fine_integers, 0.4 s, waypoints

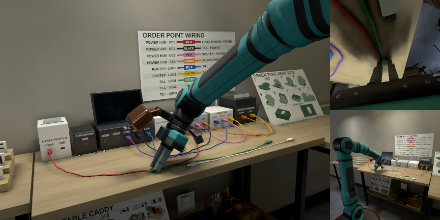R 598 207 19, -5 57 -82, -100 -9 0, 16. Camera -97 413 330, 93 -32 -19, -34 -94 -5
59761,20712,1859,-19714,17897,6142,1582

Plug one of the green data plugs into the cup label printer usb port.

60052,21198,3423,-19352,18196,6058,0
